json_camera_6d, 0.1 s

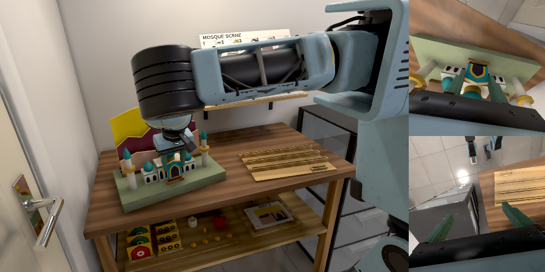R 555 -171 873, 5 91 41, -96 16 -23, 110. L -99 92 798, -7 78 62, -90 23 -38, 49. Base. Camera 513, -5 -91 -41
{"right": {"position": [0.555, -0.171, 0.873], "rotation": [0.280, 0.383, -0.880, -0.959, 0.162, -0.234], "gripper": 0.110}, "left": {"position": [-0.099, 0.092, 0.798], "rotation": [0.440, 0.577, -0.688, -0.896, 0.226, -0.383], "gripper": 0.049}, "base": [0.000, 0.000, 0.000]}

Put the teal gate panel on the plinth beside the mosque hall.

{"right": {"position": [0.555, -0.171, 0.873], "rotation": [0.280, 0.383, -0.880, -0.959, 0.162, -0.234], "gripper": 0.110}, "left": {"position": [-0.100, 0.095, 0.800], "rotation": [0.440, 0.577, -0.688, -0.896, 0.226, -0.383], "gripper": 0.039}, "base": [0.000, 0.000, 0.000]}
